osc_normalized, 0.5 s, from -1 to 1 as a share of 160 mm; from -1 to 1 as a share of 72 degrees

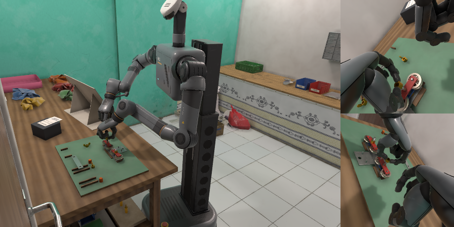R 408 -147 877, 0 0 -100, 66 75 0, 12, tips 17 26 108, 26 66 109, 6 43 75, -13 40 66. L 441 -8 847, 4 -1 -100, -98 20 -4, 3, tips 16 -32 107, 25 -57 109, 6 -45 64, -13 -42 57. Base. Camera 569 1180 1511, -35 -85 -40, -93 37 3

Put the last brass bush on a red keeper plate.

[0.000, 0.000, 0.000, 0.000, 0.000, 0.000, 0.75, 0.000, 0.000, 0.000, 0.000, 0.000, 0.000, 0.000, 0.000, 0.000, 0.000, 0.000, 0.000, 0.001, 0.001, -0.054, 0.000, 0.000, 0.000, 1.00, 0.000, 0.000, 0.000, 0.000, 0.000, 0.000, 0.000, 0.000, 0.000, 0.000, 0.000, 0.000, 0.000, 0.000, 0.000]
